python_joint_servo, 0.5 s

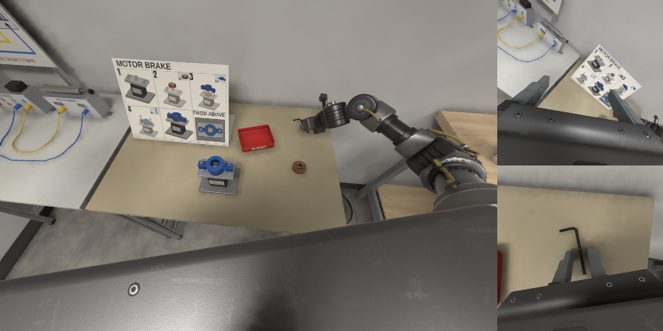R joints 45 47 -49 91 -55 -39 -87, 636 -347 876, 57 8 -81, 14 -99 0, 28. L joints 59 119 -36 143 -43 -3 -30, 390 477 1256, 85 -8 -52, 12 -94 33, 110. Torso joints 786. Base. Head -8 59. Camera 117 -10 1466, 51 -8 -86, -15 -99 0
right.servo_j([0.787, 0.813, -0.854, 1.593, -0.952, -0.675, -1.515])
right.gripper.move(0.028)
left.servo_j([1.038, 2.073, -0.631, 2.491, -0.758, -0.048, -0.521])
left.gripper.move(0.110)
torso.move(0.786)
base.move(0.000, 0.000, 0.000)
head.move(-0.146, 1.030)

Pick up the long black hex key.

right.servo_j([0.793, 0.814, -0.851, 1.600, -0.966, -0.676, -1.503])
right.gripper.move(0.000)
left.servo_j([1.020, 2.059, -0.614, 2.485, -0.764, -0.040, -0.520])
